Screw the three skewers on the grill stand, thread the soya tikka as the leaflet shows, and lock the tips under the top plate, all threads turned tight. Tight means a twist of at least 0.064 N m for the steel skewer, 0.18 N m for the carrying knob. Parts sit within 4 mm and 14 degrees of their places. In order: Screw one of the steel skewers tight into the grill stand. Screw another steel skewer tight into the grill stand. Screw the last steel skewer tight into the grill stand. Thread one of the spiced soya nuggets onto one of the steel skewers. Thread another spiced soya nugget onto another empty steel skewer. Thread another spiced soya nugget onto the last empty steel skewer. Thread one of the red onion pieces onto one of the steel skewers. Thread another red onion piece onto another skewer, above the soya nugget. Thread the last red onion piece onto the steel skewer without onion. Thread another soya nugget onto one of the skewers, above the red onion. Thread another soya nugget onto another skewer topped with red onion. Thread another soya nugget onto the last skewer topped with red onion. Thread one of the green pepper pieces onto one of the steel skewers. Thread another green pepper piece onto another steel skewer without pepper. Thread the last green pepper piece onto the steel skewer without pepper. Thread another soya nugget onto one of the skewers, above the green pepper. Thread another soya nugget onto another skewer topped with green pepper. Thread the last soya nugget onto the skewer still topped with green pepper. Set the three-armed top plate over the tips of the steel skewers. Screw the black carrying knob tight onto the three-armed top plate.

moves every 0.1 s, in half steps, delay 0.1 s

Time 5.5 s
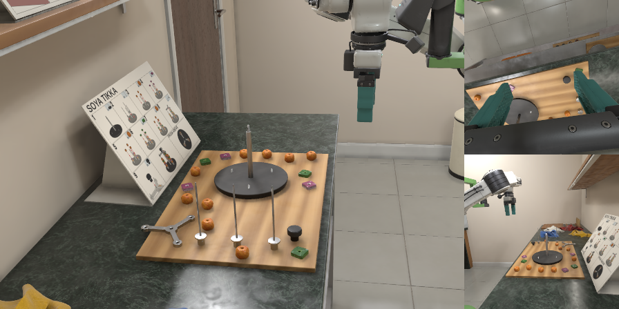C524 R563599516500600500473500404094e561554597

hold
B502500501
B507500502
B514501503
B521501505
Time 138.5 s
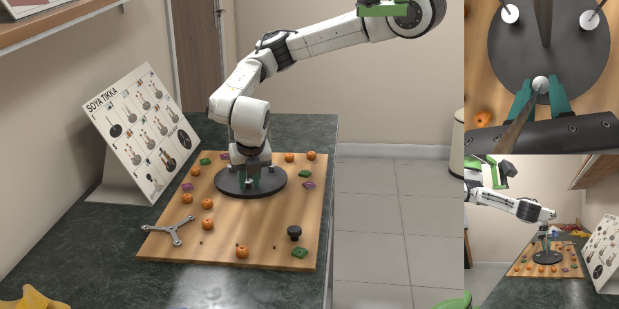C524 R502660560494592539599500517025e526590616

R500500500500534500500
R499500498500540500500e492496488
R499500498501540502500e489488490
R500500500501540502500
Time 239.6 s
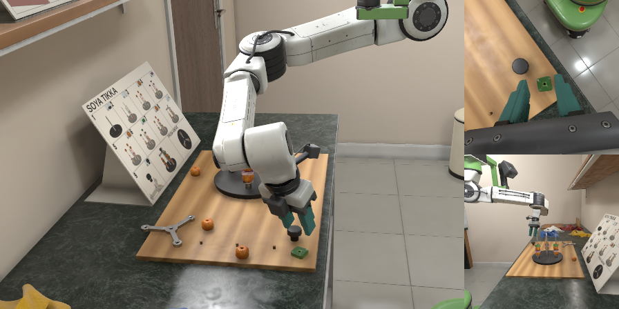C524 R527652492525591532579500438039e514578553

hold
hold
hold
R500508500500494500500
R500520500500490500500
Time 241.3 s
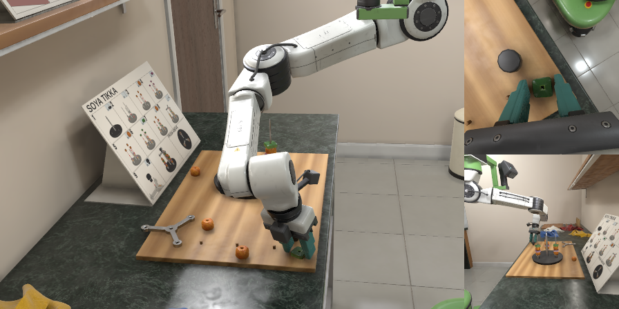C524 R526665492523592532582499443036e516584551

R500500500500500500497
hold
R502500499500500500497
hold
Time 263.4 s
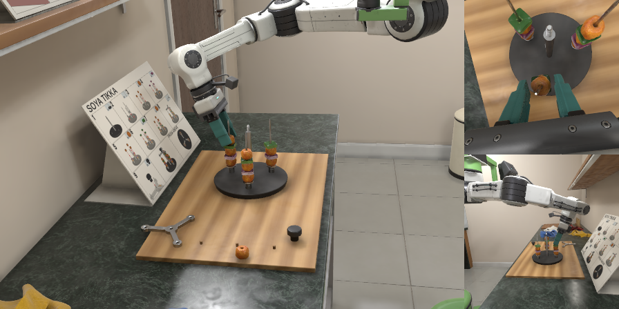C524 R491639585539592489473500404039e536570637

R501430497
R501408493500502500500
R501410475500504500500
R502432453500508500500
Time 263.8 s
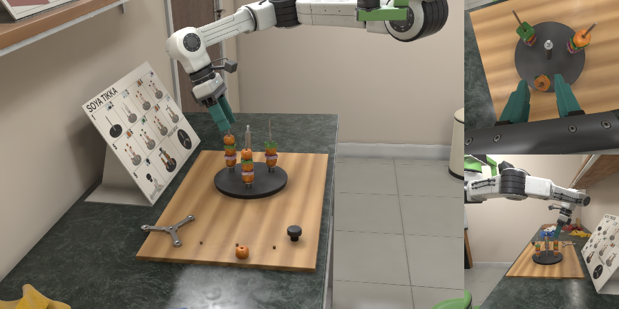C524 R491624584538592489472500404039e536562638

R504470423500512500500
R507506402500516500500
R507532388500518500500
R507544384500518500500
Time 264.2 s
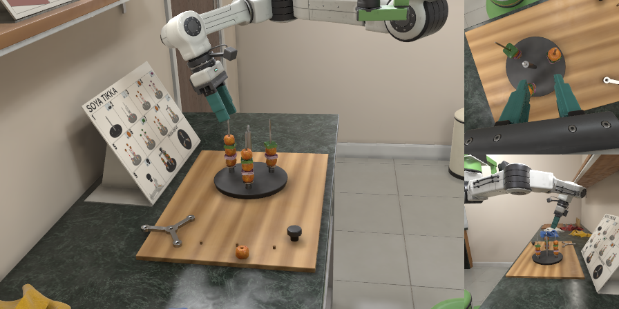C524 R492620567537592486463500407039e530563631

R506550382498520501500
R506550382498520501500
R505550385500518500500
R505550385500518500500
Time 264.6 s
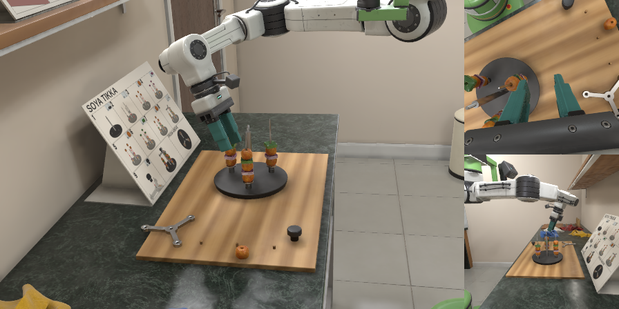C524 R494630542535592481451500413039e521570617

R507550384498520501500
R507548384498520501500
R505548383498518501500
R505548385498518501500
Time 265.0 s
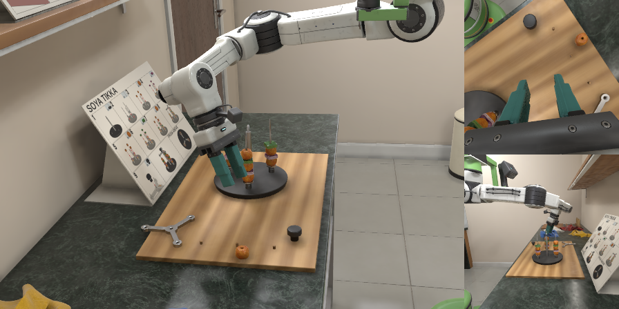C524 R495641517532592476439501421039e515577601

R506546391501518502500
R505542403501516502500
R504530428498512501500
R501518455498508501500
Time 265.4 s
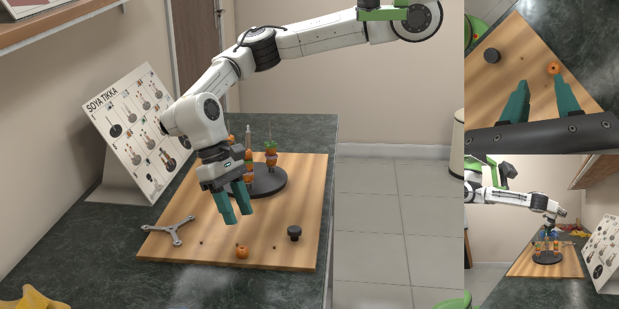C524 R496651495529592473430501428039e513583584

R500506480
R499502494
hold
hold
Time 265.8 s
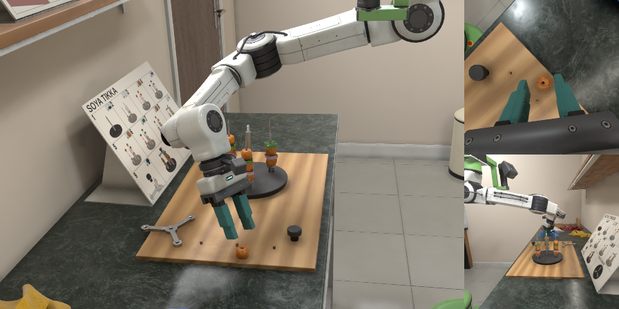C524 R497652491528592472428500430039e513583582

R500498500
R500504500
R501516502
R503532501
R502548499
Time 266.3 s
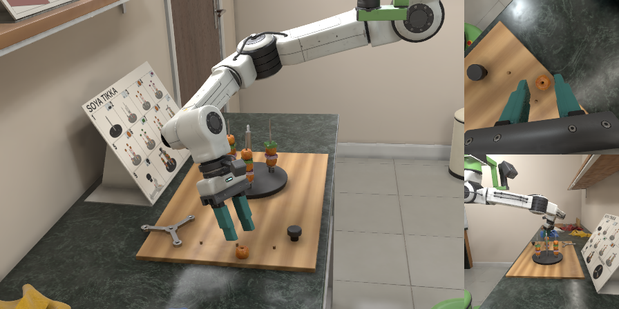C524 R496655491528592472428500430039e513585582

R502550499
R500540500
R500524500
hold
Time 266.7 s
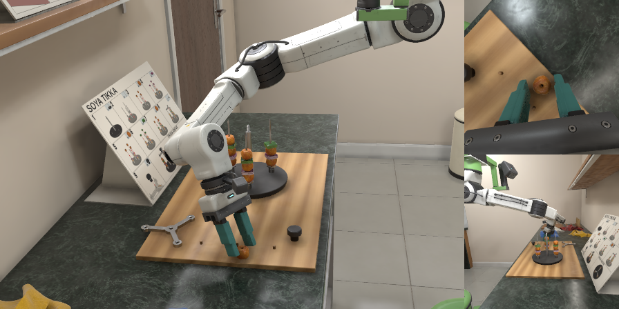C524 R497664491528592472428500430039e515590580

hold
R500498500500500500497
hold
hold
hold
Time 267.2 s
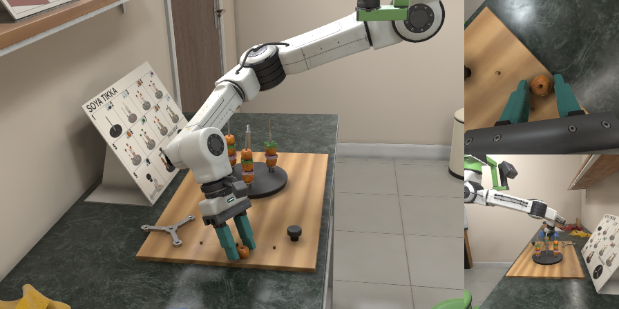C524 R497664491528592472428500430036e515590580

R500500500500500500497
hold
R501500502500500500497
hold
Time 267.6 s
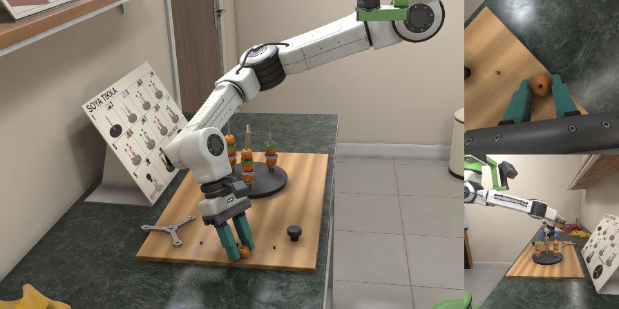C524 R497665491528592472428500430030e515590580

R500500500500500500497
hold
R502498499500500500497
hold
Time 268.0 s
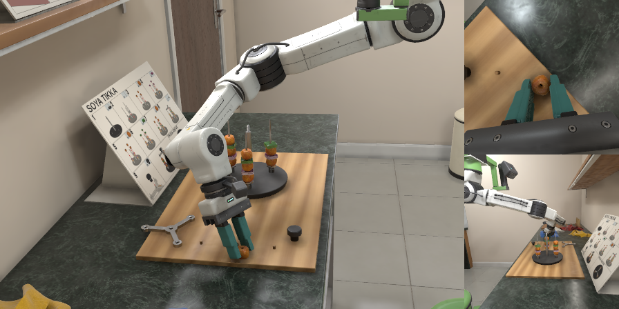C524 R497665491528592472428500430027e515590580

R500500500500500500497
R500500500500500500497
R500500500500500500497
R500498500500500500497
R500498500500500500497
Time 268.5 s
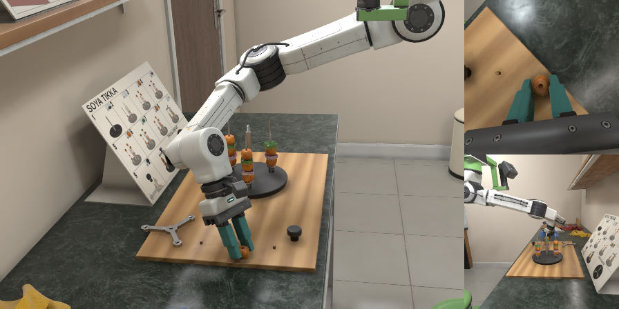C524 R497664491528592472428500430026e515590580

hold
R500490500500500500497
R500474500
R502448508500502500500
R506422522500504500500e492448539
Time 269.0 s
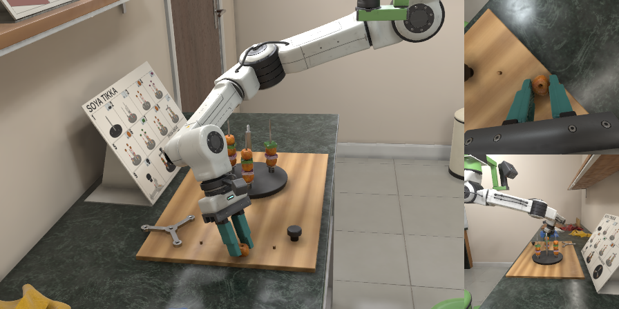C524 R497661491528592472428500430026e514587582

R512414550500508500500
R519428584500512500500
R525444610500514500500
R530452621500516500500
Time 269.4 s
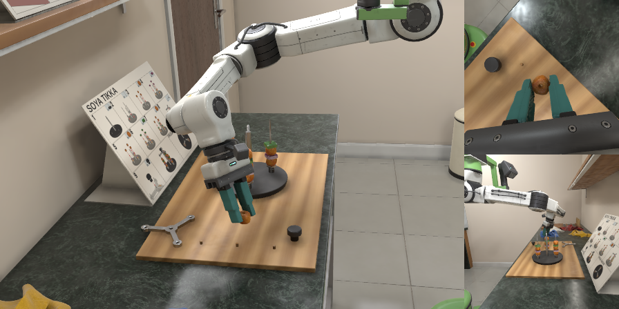C524 R499645505525592470424500435026e516577602

R531454622499516498500
R529456623499516498500
R529456623502516499500
R532456624502516499500
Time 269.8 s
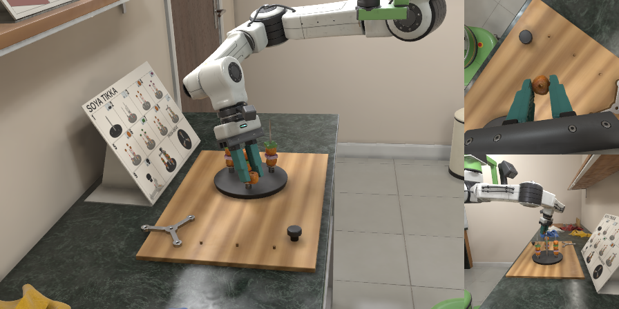C524 R506636530521592466417499445026e528570628

R530456625499518498500
R530456625499518498500
R529456623501516497500
R529456623502516499500
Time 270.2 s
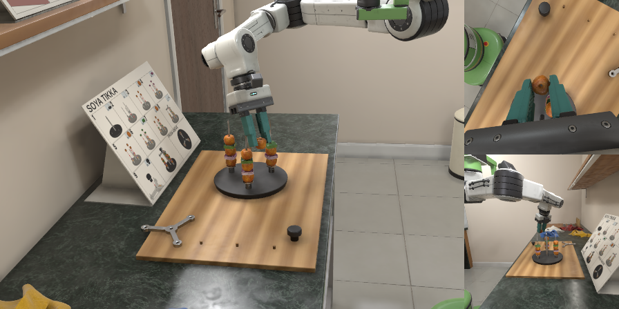C524 R512626556517592464410499456026e549564649

R527460613500516500500
R524468597500514500500
R517486569499508498500
R509506538499504498500
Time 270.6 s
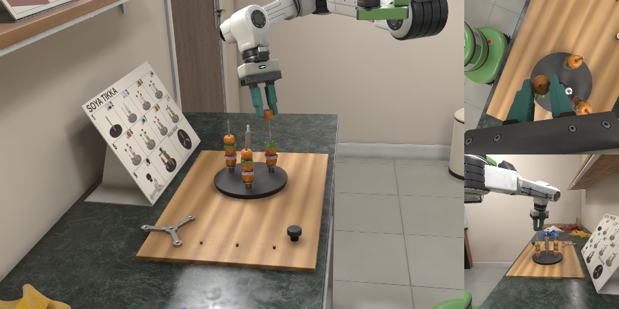C524 R517619579513592462406499466026e569561660

R503516516
hold
hold
hold
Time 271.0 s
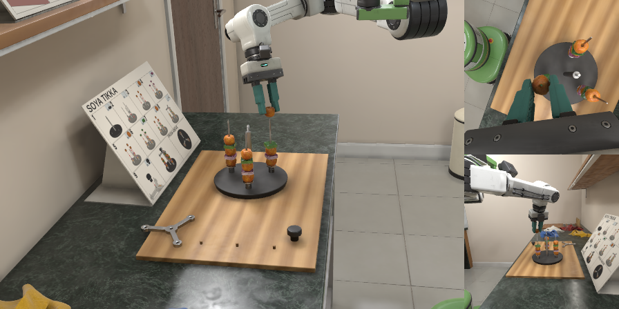C524 R518621582513591462406500467026e570562661

R500510500503500501500
R500520500
R499526498
R499530498
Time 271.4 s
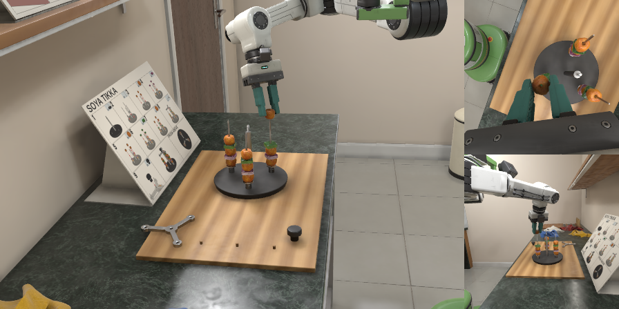C524 R518624582513592463406500467026e570564661

R500550500
R500566500
R500562500
R500546500500500500513
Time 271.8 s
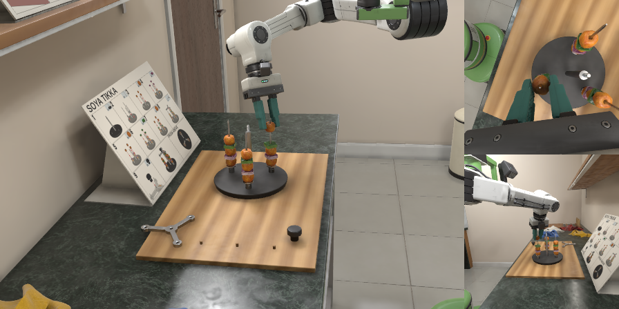C524 R518635582513592463406500467026e570571660

R500526500
hold
R500500500
hold
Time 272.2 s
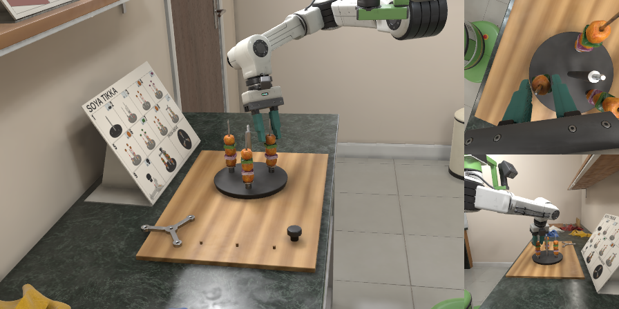C524 R518640582513592463406500467039e569573660

hold
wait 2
R500482500
R500458500
R499424498500502500500
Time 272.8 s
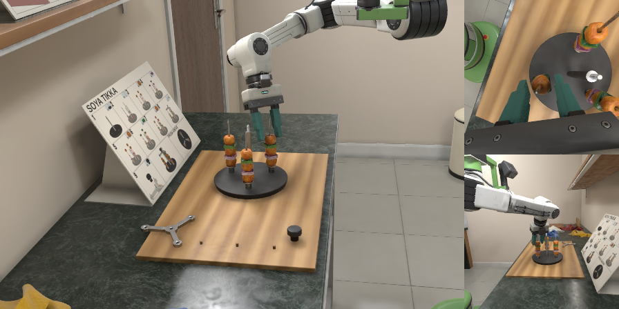C524 R518636582513592463406500467039e569570660

R495400494501504502500
R479404479505512502500
R462426461507520501500
R441464440512532501500
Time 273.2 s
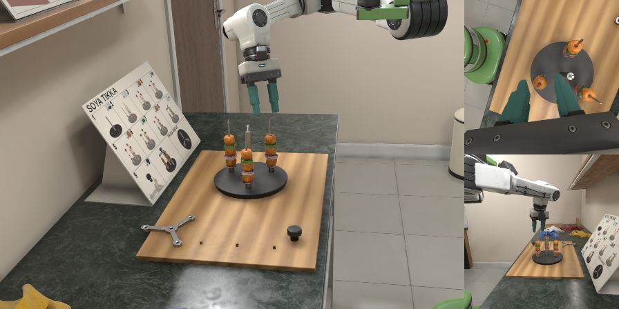C524 R513617578509593465403500475039e565558658

R426496427514540502500
R421518420516544501500
R419524421516544501500
R418526419516544501500
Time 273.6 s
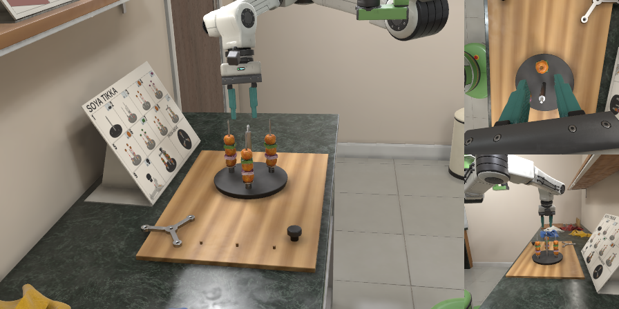C524 R497619562499597475400501506039e544550644

R418528419517546499497
R419528421516546497500
R420528420516544497500
R419528421515544495500
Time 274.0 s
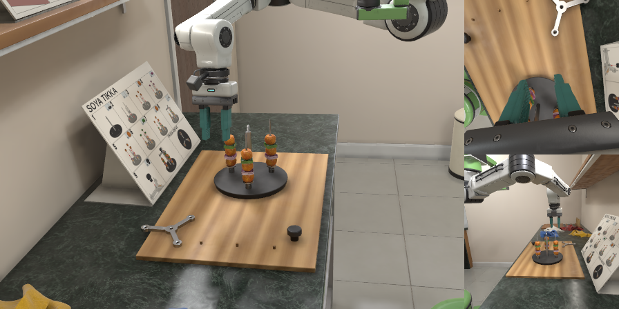C524 R480625545495599487407501537039e524548621

R419532421516544492500
R426550427514542493497
R437570437513536494500
R456594459507526497497
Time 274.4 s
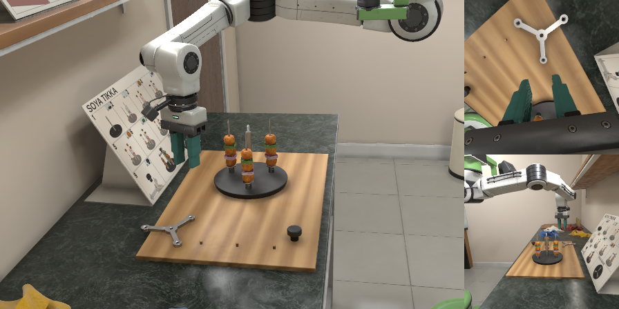C524 R465634529499600498422500563033e513555594

R474606477504514498500
R490590494502506499500
R497560499
R499528503
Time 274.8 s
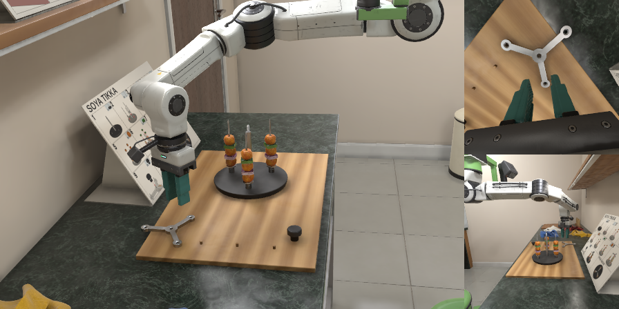C524 R461652525500600500427500568030e511567586

R501510502
hold
hold
hold
hold
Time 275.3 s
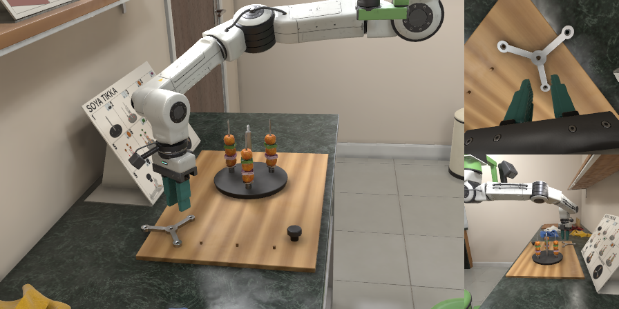C524 R462653526500600500427500568030e511568586

R498510501500498500500
R498524501500496500500
R499542498
R499552498
R500546500
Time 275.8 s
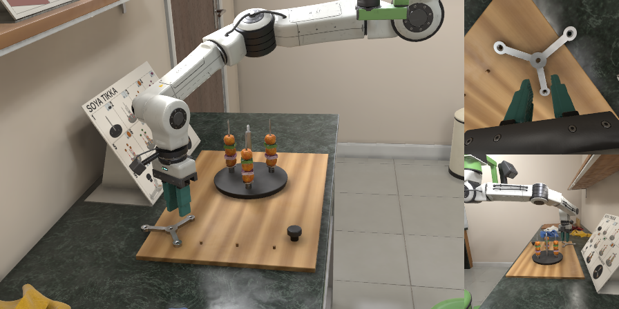C524 R461660526500600500426500567030e511573584

R501534502
R500516500
hold
R500498500
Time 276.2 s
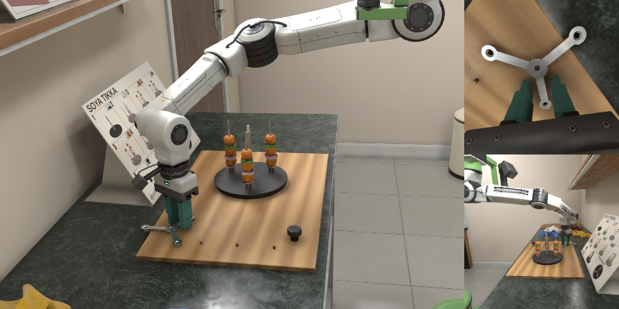C524 R461666526500600500426500567030e512576583

R500498500500500500470
hold
hold
hold
hold
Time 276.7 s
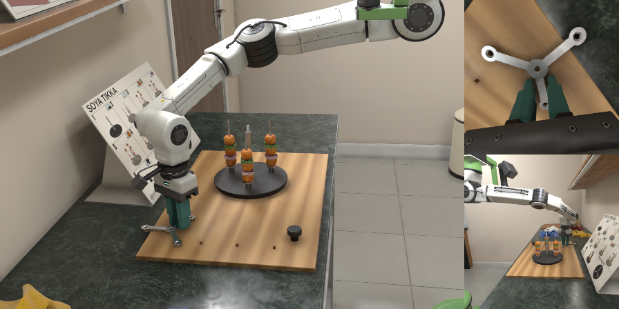C524 R461666526500600500426500567012e512576583

hold
hold
hold
R500482500
R500458500
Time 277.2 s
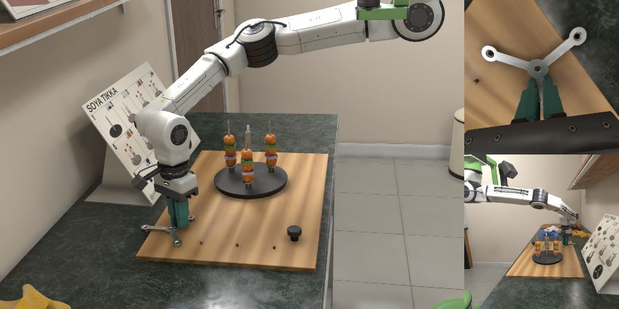C524 R461665526500600500425500567012e512575583

R500418500
R504388503
R512372512500502500500
R526376527500506500500
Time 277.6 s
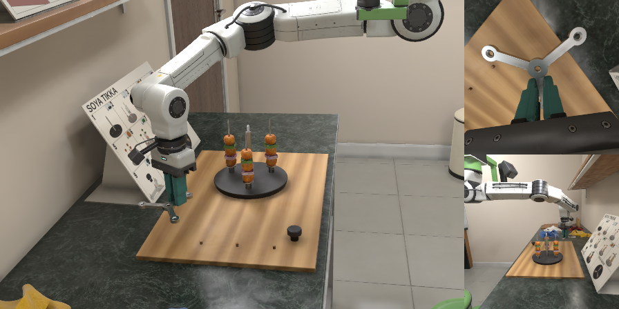C524 R462644527500600500426500567012e511562589

R549400552500512500500e522414576
R569428576500518500500e534424597
R585456591499522498500
R590470597499522498500
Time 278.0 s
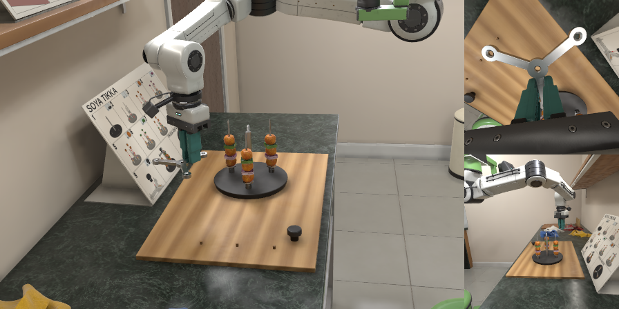C524 R473629538499600500433499574012e515549602

R593480600499522498500
R593480600499524498500
R592480598499524498500
R592480596502524499500
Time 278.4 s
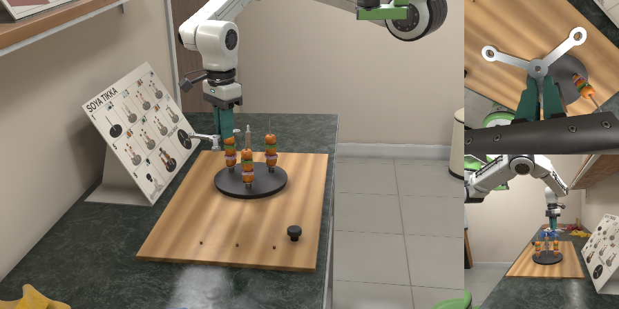C524 R492624559499600500446500584012e528539624

R585482591502522499500
R573486576499518498500e581498574
R549498552499512498500e559518559
R526508527500506500500
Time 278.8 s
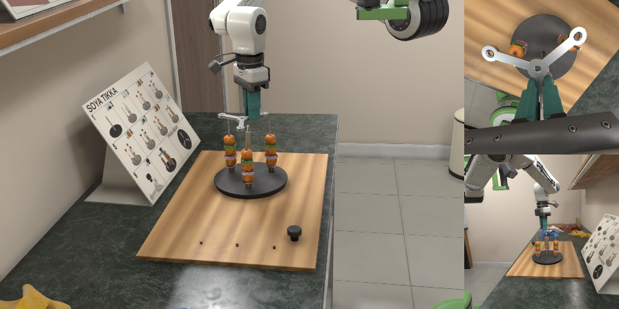C524 R509621578500600500459500591012e549534644

R509508509
R504504503500502500500
hold
hold
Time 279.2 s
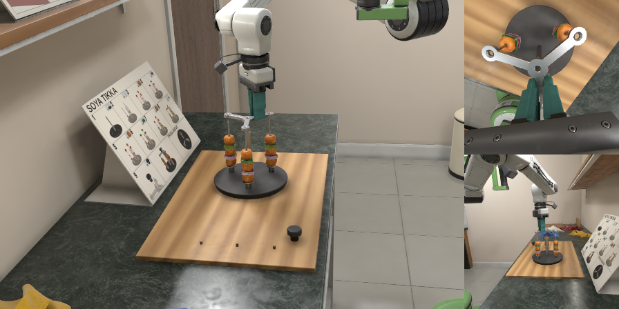C524 R510622579500600500461500592012e550535645

hold
R500500500
R499504498
R499508498
R500510500
R500510500
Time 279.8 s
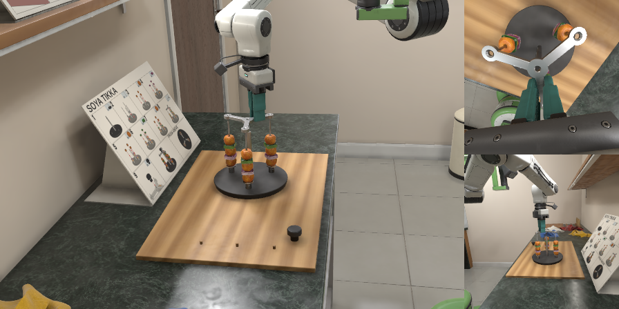C524 R510624579500600500460500592012e549536645

R500510500
R500510500
R500510500
R500510500
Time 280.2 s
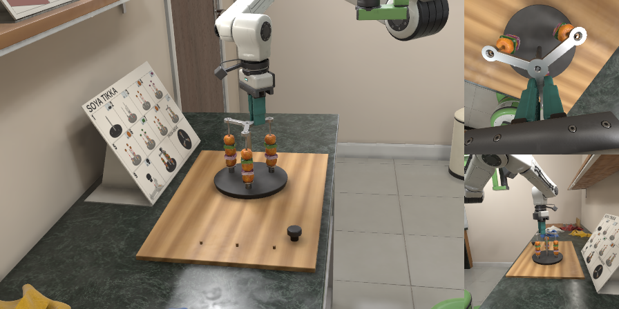C524 R510626579500600500460500592012e549537645

R500510500
R500510500
R500510500498498501517
R500506500
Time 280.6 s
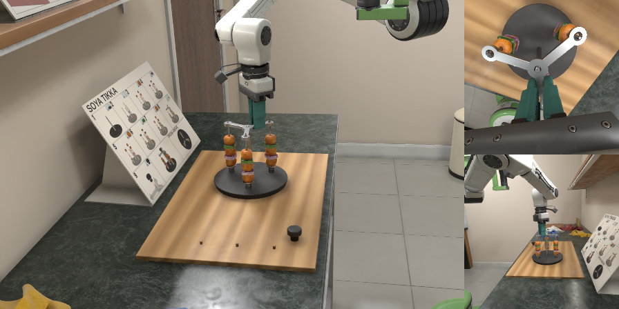C524 R510629579500600500460500592012e548539645

R500502500500500500500
hold
hold
hold
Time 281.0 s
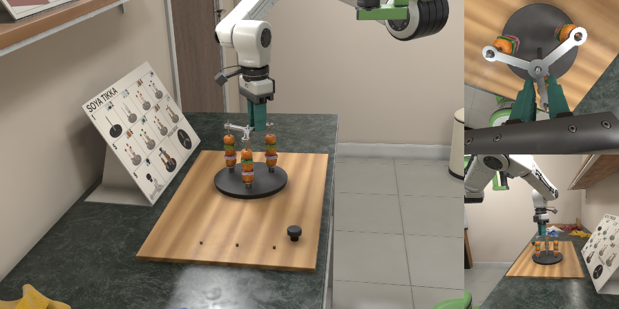C524 R510630579500600500460500592029e548540645

hold
hold
R502480499
R501462497
R503450488500492500500
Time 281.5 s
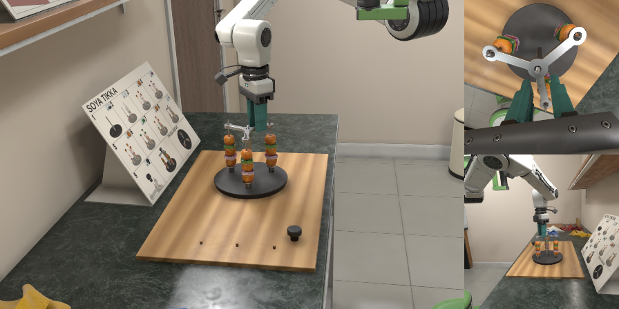C524 R510627579500600500460500592029e549537645

R506454475500484500500
R512480450500470500500
R515512429500456500500
R516534413500446500500
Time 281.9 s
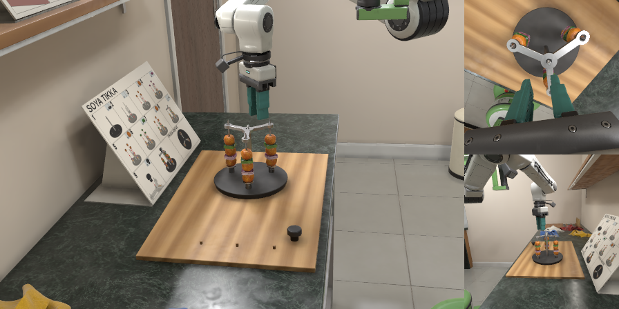C524 R512621571500600500446500584029e544535640

R518540407500444500500
R518542407500442500500
R520542407500442500517
R519542405500442500500
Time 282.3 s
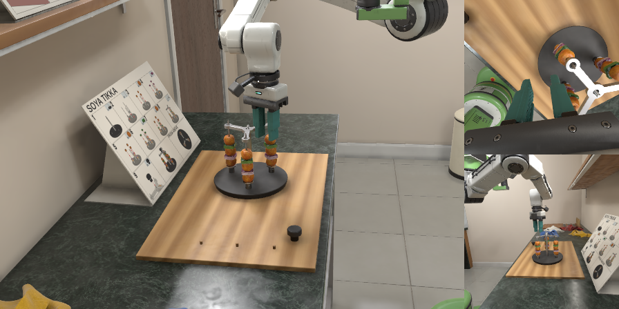C524 R515628554500600500419500559029e532541630

R519542405500442500500
R518542407498442501500
R518542407498442501500
R518542407500442500500
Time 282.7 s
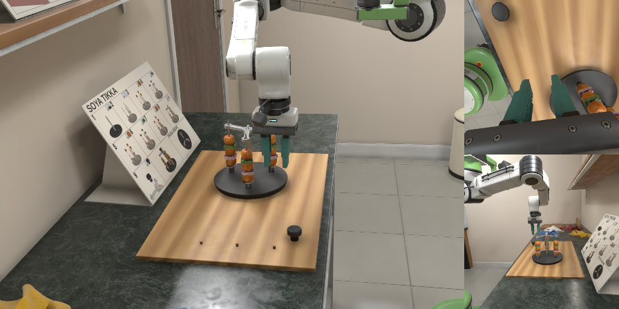C524 R519637534500600500402500520036e519549611

R520542407500442500500
R517540410500444500500
R516536417500450500500
R513526439498462501500
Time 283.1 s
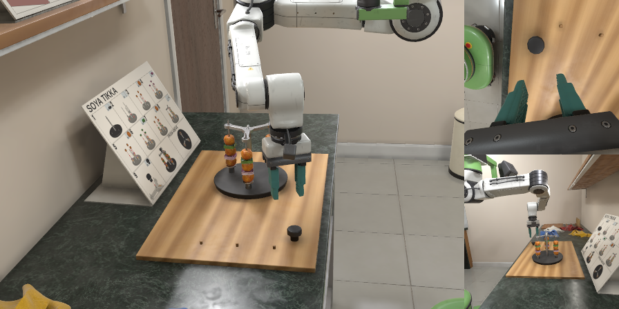C524 R523648513500600501404500473046e511559586

R509516463498476501500
R503508483
hold
R500498500500500500500
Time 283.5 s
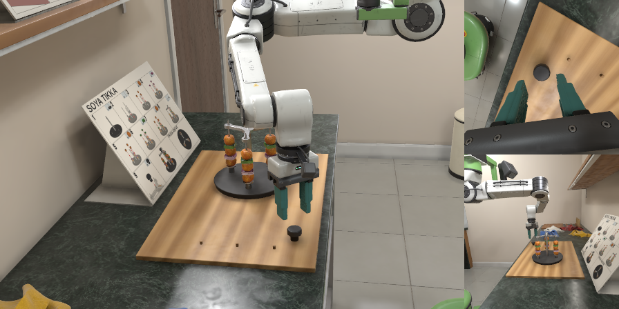C524 R525651505500600500409500459046e510561580

hold
hold
R502510499
R502524499
R502542499
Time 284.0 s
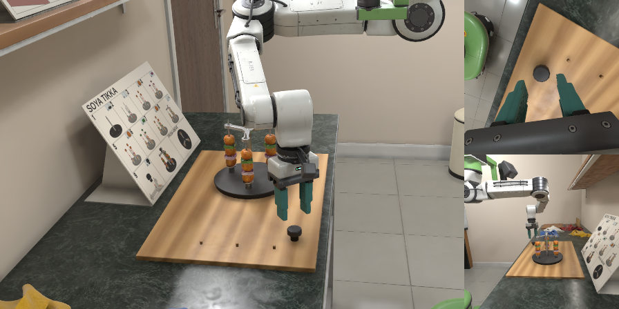C524 R525652505500600500409500459046e510563580

R500552500
R500548500
R500534500
R502516499
